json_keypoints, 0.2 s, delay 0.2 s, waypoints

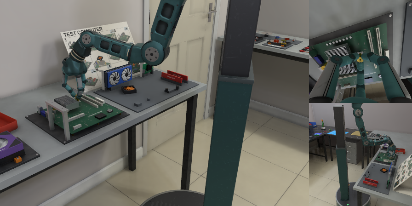R 502 -2 63, 0 0 -100, -96 -27 0, 11, tips 0 -13 152, 10 6 151, -15 8 152. Base. Camera -83 1042 579, 21 -88 -43, -97 -25 2
{"arm": {"points": [502.2, -2.2, 183.1, 516.9, 2.0, 63.1, 487.3, -6.4, 63.1], "thumb": [0.0, -12.8, 151.8], "index": [9.9, 5.7, 151.4], "middle": [-14.6, 8.4, 151.8]}, "base": [0.0, 0.0, 0.000]}

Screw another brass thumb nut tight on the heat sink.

{"arm": {"points": [501.8, -1.1, 183.0, 511.4, 1.7, 63.0, 492.1, -3.5, 63.0], "thumb": [0.0, -13.9, 151.9], "index": [9.8, 5.7, 152.4], "middle": [-14.6, 8.4, 152.8]}, "base": [-0.2, 0.0, -0.001]}
